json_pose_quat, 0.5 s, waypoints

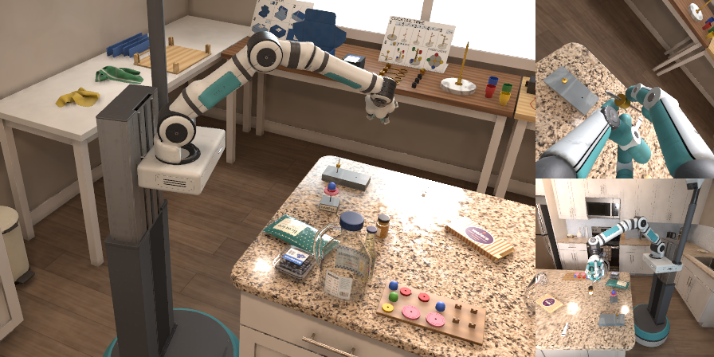R 682 396 345, 0 77 -64, 95 -20 -24, 40, tips 0 28 99, 15 -5 149, 18 24 147, -14 20 147, -14 -6 149. Base. Camera 609 -1534 1204, -14 84 -52, 98 19 4
{"arm": {"position": [0.682, 0.396, 0.345], "rotation": [0.344, -0.735, -0.530, -0.247], "gripper": 0.040, "thumb": [0.000, 0.028, 0.099], "index": [0.015, -0.005, 0.149], "middle": [0.018, 0.024, 0.147], "ring": [-0.014, 0.020, 0.147], "little": [-0.014, -0.006, 0.149]}, "base": [0.000, 0.000, 0.000]}

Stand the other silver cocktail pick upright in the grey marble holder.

{"arm": {"position": [0.682, 0.426, 0.262], "rotation": [0.437, -0.820, -0.351, -0.117], "gripper": 0.039, "index": [0.012, -0.005, 0.148], "little": [-0.011, -0.005, 0.148]}}
